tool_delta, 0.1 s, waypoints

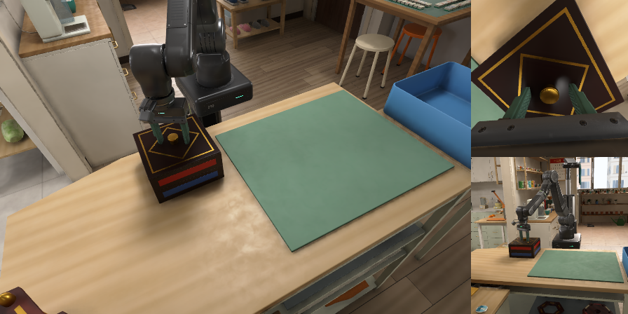R -200 496 558, 0 100 1, -100 0 6, 64. Base. Camera 616, -4 72 69, 100 6 0

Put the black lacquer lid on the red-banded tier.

R500500480500500500500 B500500500
